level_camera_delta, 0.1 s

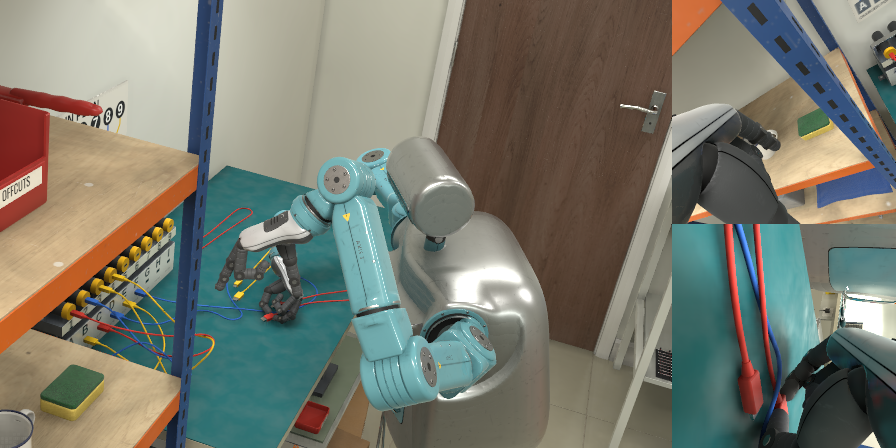R 11 1154 1733, -48 73 -48, 71 0 -70, 4, tips 17 33 107, 19 59 109, 6 44 64. L -14 728 1176, 0 100 0, 100 0 9, 72, tips 15 12 123, 16 -105 124, 6 -44 74. Base. Camera 1938, 7 46 89, 99 -14 0

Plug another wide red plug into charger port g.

R500485500500500500496t503518489i504482488m500501499 L500500500500500500501t500500500i500500500m500500500 B500500500
